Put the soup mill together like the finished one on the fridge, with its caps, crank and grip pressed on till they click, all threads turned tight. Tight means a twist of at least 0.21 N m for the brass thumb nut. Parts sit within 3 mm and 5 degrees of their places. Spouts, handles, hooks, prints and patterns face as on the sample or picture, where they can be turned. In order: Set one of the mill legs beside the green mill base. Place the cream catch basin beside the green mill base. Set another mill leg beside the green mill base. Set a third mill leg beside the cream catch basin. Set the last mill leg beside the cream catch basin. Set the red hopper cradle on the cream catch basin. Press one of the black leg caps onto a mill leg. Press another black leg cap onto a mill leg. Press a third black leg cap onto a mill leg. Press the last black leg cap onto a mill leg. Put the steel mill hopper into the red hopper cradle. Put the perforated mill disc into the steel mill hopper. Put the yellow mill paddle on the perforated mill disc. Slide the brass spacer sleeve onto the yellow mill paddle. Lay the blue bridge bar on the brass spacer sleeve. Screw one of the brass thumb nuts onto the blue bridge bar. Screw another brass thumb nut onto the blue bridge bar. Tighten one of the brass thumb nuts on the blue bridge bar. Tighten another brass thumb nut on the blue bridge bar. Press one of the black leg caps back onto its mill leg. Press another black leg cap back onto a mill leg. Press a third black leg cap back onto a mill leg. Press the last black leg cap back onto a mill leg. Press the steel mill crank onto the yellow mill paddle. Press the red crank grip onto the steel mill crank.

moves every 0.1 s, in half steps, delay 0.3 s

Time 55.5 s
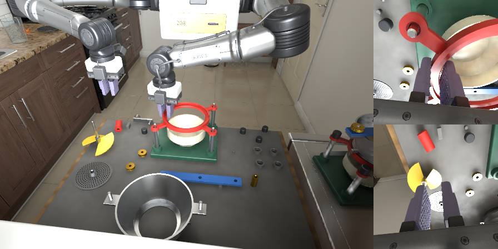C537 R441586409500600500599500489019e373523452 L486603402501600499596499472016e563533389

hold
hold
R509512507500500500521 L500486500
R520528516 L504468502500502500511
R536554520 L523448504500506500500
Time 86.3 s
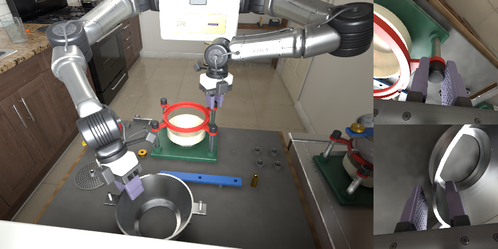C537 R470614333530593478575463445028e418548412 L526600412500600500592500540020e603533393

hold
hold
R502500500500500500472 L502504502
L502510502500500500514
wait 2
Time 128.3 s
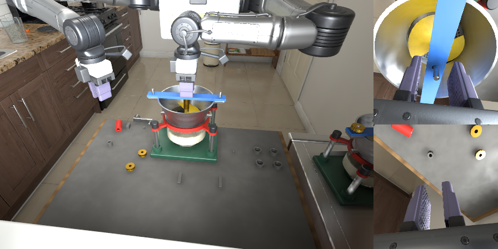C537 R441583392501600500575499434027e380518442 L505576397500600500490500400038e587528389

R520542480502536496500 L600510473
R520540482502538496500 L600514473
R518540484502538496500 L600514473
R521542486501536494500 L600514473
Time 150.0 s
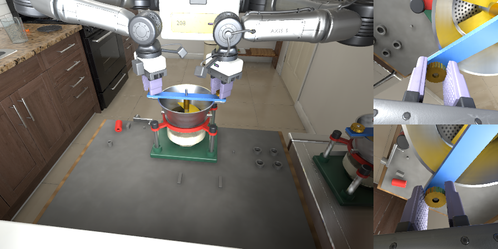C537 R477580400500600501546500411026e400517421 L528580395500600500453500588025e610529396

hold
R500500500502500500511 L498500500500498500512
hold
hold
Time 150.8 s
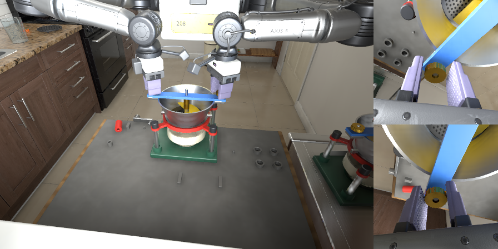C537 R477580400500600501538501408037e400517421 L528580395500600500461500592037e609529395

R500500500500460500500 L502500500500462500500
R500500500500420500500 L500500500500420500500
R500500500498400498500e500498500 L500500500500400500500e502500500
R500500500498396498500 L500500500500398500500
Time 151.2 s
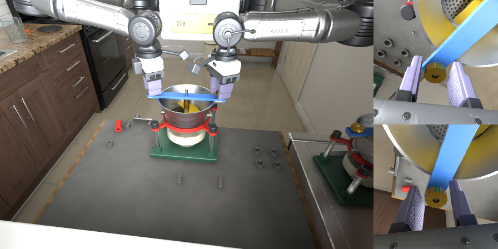C537 R477580400500600501544501410037e400517421 L528580395500600500457500590037e610529396

R500500498500396500500 L500500500500398500500
R500500500500396500500 L500500500500396500500
R500498500500396498500e500498500 L500500500500396500500e502500498
R500500500500396498500 L500500500500398500500
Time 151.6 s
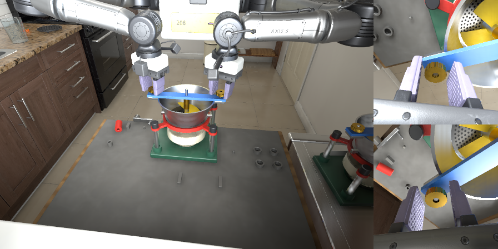C537 R477580400500600501593500463037e400517421 L528580395500600500407500538037e610530396

R500500500500396500500 L500500500500398500500
R500500500500396500500 L500500500500396500500
R500500500500396498500e502498500 L500500500502396500500
R500500500500400498500 L498500500502402500500
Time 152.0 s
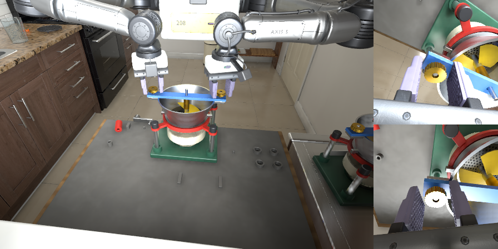C537 R477580400500600501592499540037e399518421 L528580395500600500408500461037e610530396

R500500500500434500500 L498500500500436500500
R500500500500476500500 L500500500500476500500
hold
R500500500500500500463 L500500500500500500463
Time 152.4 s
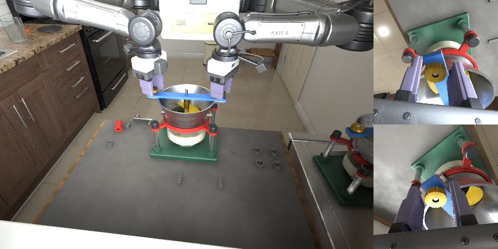C537 R477580400500600501540499591037e400518421 L528580395500600500457500410037e610532396

L500500500
hold
hold
hold
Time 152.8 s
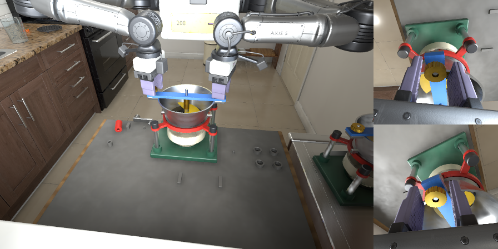C537 R477580400500600501536499593037e400518421 L528580395500600500462500408037e610532396

hold
R500500500500506500500 L500500500500506500500
R500500500500540500500 L500500500500540500500e502492500
R500500500500580500500 L500500500498580500500
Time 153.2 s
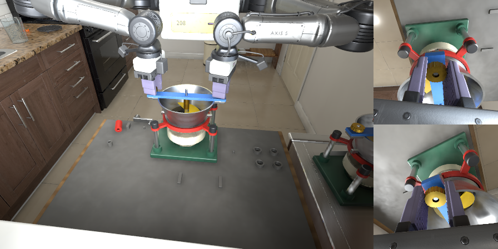C537 R477580400500600501536499593026e400518421 L528580395500600500462500408025e610532396

R500500500500600502500 L500500498498598500500
R500500500500604502500e502492500 L500500498500602500500
R500500500500604502500 L500500500500604500500
R500500500500604502500 L500500500498604502500e498488500
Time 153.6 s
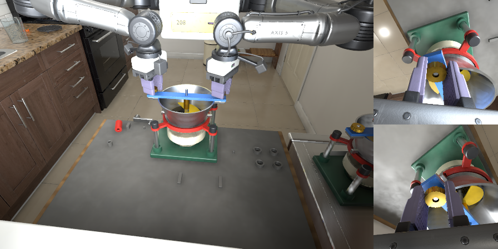C537 R477580400501600501570499571026e399518421 L528580395500600500429500430025e610531396

R500500500500604502500 L500500500498602502500
R500500500500604502500 L498500498500604500500
R500500500500604502500 L498500498500604502500
R502500500500604502500e504494498 L498500500500602502500
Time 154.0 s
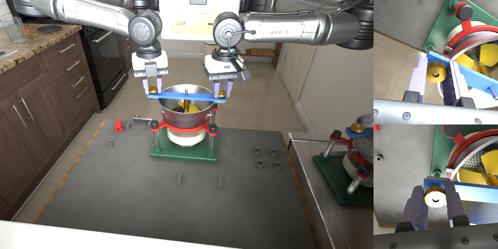C537 R477580400500600501600500501026e399517421 L528580395500600500400500501025e610529396

R502500500502606502500 L500500500500602502500
R500500500502600500500 L498500500500600502500
R500500500500564500500 L498500500500566502500
R502500500500524500500 L498500500500524502500
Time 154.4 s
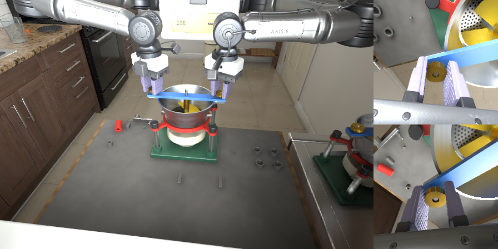C537 R477580400500600501571500429026e400517421 L528580395500600500429500571025e610529396

hold
hold
R500500500500500500511 L498500500500498502512
hold
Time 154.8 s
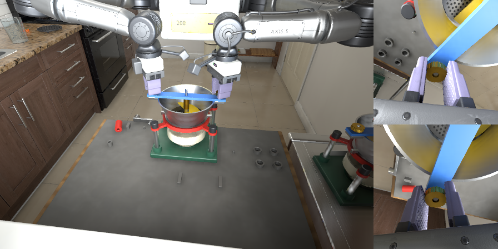C537 R477580400500600501538500408026e399517421 L528580395500600500462500592025e610529396

hold
hold
hold
hold
R500500500500494500500 L500500500500496500500
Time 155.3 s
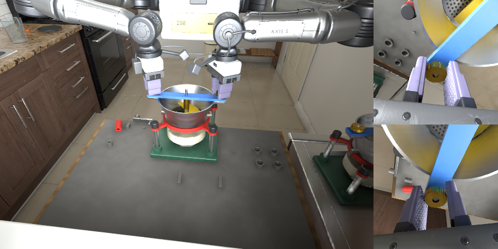C537 R477580400500600501538500408037e399517421 L528580395500600500461500592035e610529396

R500500500500460500500 L500500500500462500500e502492500
R500500500500420500500 L500500500500420500500
R500500500500400500500e500494500 L500500500500400500500
R500500500500396498500 L500500500500398500500
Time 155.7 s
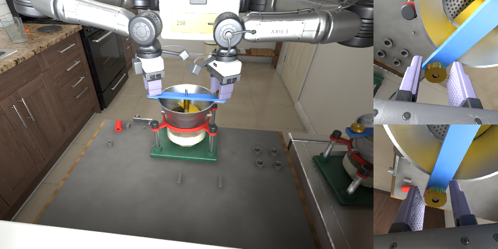C537 R477580400500600501550500413037e399517421 L528580395500600500451500587037e610529396

R500498500500396498500 L500500500500396500500
R500498500500396500500 L500500500500396500500
R500500498500394500500e504498498 L500500500502396500500
R500500498500396498500 L500500500502398500500
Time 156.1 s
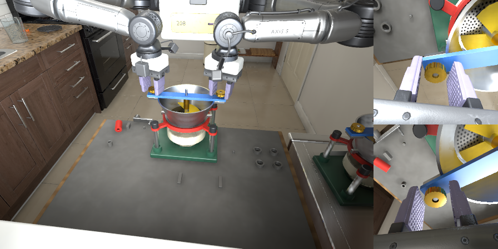C537 R477580400501600501596500472037e399517421 L528580395500600500404500528037e610530396

R500500500500396498500 L500500500500398500500
R500500502500396500500e502498500 L500502500500396500500e500500502
R500500502498396500500 L500500500500398500500
R500500500498400498500 L500498500500402500500
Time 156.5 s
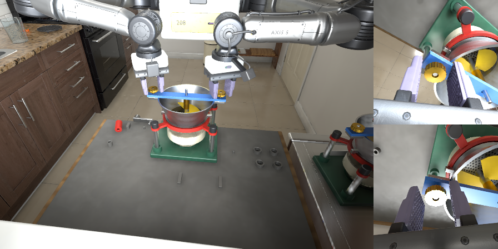C537 R477580400501600501587499549037e399518421 L528580395499600500412500452037e610531396

R500500500500436498500 L498500500500436500500
R500500500500478500500 L500502500500476500500
L500500500
R500500500500500500463 L500500500500502500463
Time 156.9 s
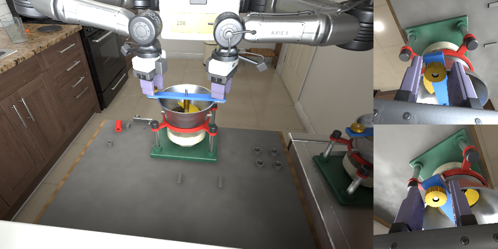C537 R477580400501600501538499593037e399518421 L528580395499600500460500408037e610532396

R500500500
L500500500
hold
hold
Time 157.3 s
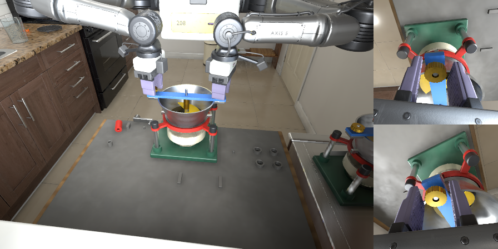C537 R477580400500600501536499593037e399518421 L528580395499600500461500408034e610532396

hold
R500500500500504500500 L500500500500504500500
R500500500500540502500e504494498 L500500500500538500500
R500500500500580502500 L500500500500580500500
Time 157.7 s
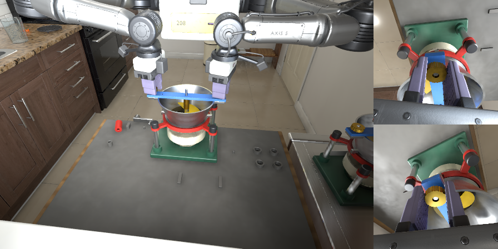C537 R477580400501600501536499593026e399518421 L528580395499600500461500408025e610532396

R500500498500600500500 L500500500500600500500
R500500500500604500500e502498500 L500500500500602500500
R500500500500604502500 L500500500500602500500
R500500500502604502500 L500500498500602500500
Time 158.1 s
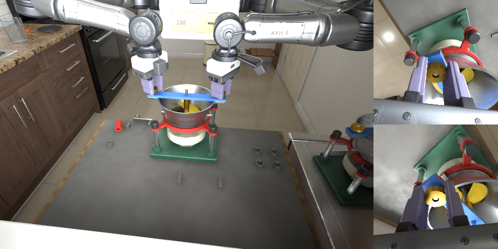C537 R477580400500600501576499564026e399518421 L528580395499600500422500437025e610531396

R500500500502604500500e500496500 L498500500498604500500e500490496
R500500500500604502500 L498500500498604500500
R502500500500604502500 L498500500500604500500
R502500500500604500500 L498500500500604500500
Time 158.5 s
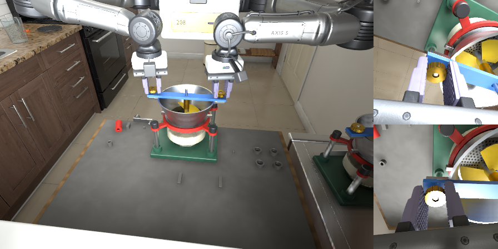C537 R477580400500600501600500491026e399517421 L528580395500600500401500510025e610530396

R500500500500604500500e502498500 L498500500500602502500
R500500500500600502500 L498500500500598502500
R502500498500564502500 L498500500498564500500
R500500500500524500500 L498500500500524500500
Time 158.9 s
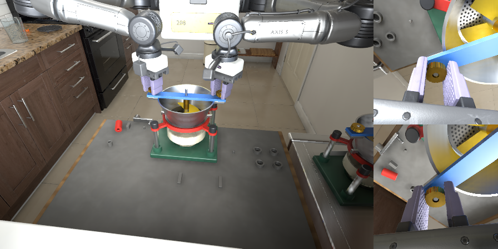C537 R477580400500600501563501423025e399517421 L528580395500600501437499577025e610529396

R500500500 L498500500500504502500
hold
R502500500500500500512 L498500500500500500512
hold
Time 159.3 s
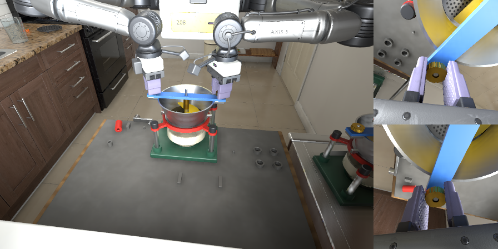C537 R477580400500600501538501408025e399517421 L528580395500600500462500592025e610529396

hold
hold
hold
hold
R500500500500494500500 L500500500500494500500
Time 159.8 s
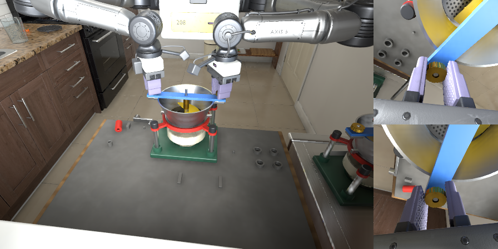C537 R477580400500600501538501408036e400517421 L528580395500600500462500592030e609529395

R500500500500460500500 L500500500500460500500
R498500500500420500500e500498500 L500500500500420500500e504498498
R500500500500400498500 L500500500500402500500
R500500500500396498500 L500498500500398500500
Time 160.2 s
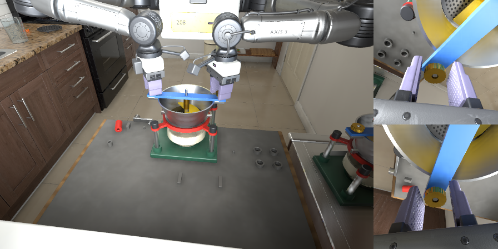C537 R477580400500600501544501410037e400517421 L528580395500600500457500590037e609529395

R500500498500396500500e498496500 L500500500500396500500
R500500500500396500500 L500500500500396500500
R500500500500396498500 L500498500500398500500e500500500
R500500500500396498500 L500500500500398500500
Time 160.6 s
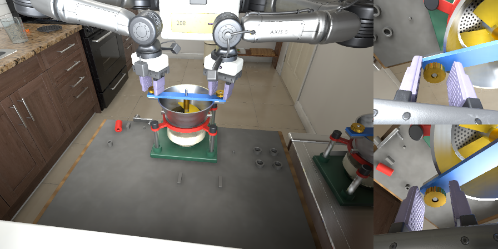C537 R477580400500600501593500464037e400517421 L528580395500600500407500537037e610530396

R500500500498396498500 L500500500500396500500
R500502500500396500500e504498498 L500500500500396500500
R500500500500396500500 L500500500500398500500
R500500500500400498500 L500500500500402500500
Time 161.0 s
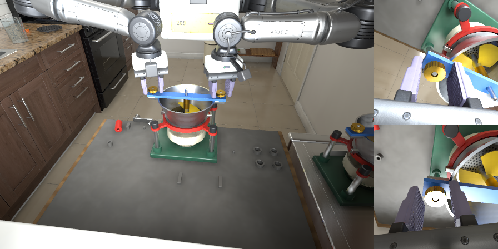C537 R477580400500600501591499541037e399518421 L528580395500600500408500461037e610531396

R500500500500436500500 L500500500502436500500e502498500
R500500500500476500500 L500500500500476500500
L502500498500496500500
R500500500500500500463 L500500500500502500463
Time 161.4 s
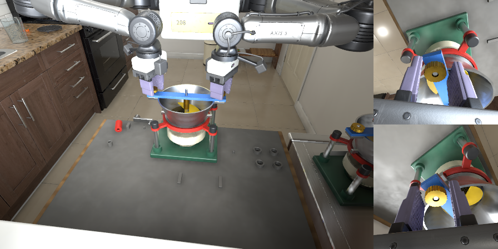C537 R477580400500600501540499591037e399518421 L528580395500600500457500410037e610532396

hold
L500500500500500500500
L500500500
hold
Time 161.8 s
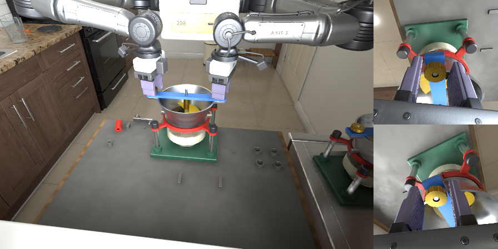C537 R477580400500600501536499593037e400518421 L528580395500600500461500408037e610531396

hold
R500500500500506500500 L500500500500506500500
R500500500500540500500e502494500 L500500500500540500500
R500500500500580500500 L500500500500578500500
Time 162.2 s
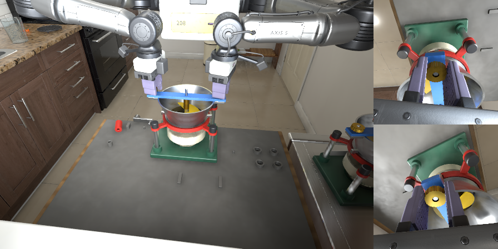C537 R477580400500600501536499593025e400518421 L528580395500600500462500408025e610531396

R500500500500600502500 L500500500500598500500
R500500500500604502500e500494500 L498500500500602500500
R500500500500604502500 L498500500500604500500
R500500500500604502500 L498500500500604500500e498492498
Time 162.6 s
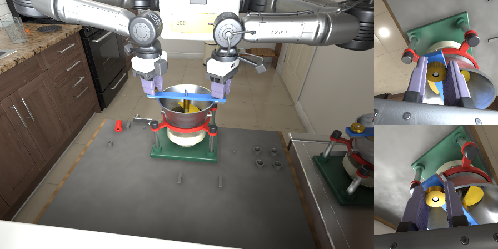C537 R477580400500600501570499572025e399518421 L528580395500600500429500430025e610531396

R502500500500606502500 L498500500500604500500
R502500500500604502500 L498500500500602500500
R502500500500604502500e502492498 L498500500500604502500e498494502
R502500500502604502500 L498500500500604502500
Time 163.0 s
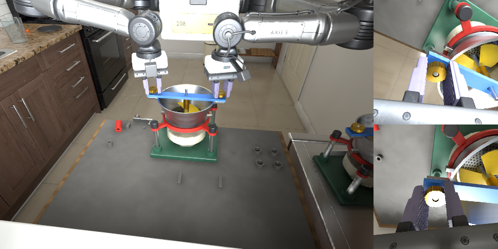C537 R477580400500600501600500501025e399518421 L528580395500600500400500500025e610530396

R502500500502604502500 L498500500498604500500
R502500500500600502500 L496500500500598500500
R504500500500564500500 L496500500500564502500
R504500500500524500500
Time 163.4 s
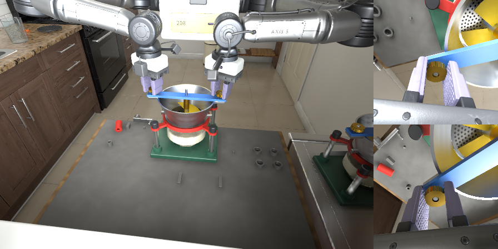C537 R477580400500600501571500429025e399517421 L528580395500600500430500571025e610529396

L496500500500504502500
hold
R504500500500498500512 L496500500500500502512
hold
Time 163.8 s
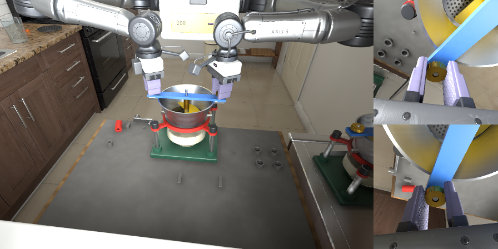C537 R477580400500600501538501408025e399518421 L528580395500600500461500592025e610529396

hold
hold
hold
hold
R500500500502496500500 L500500500500494500500
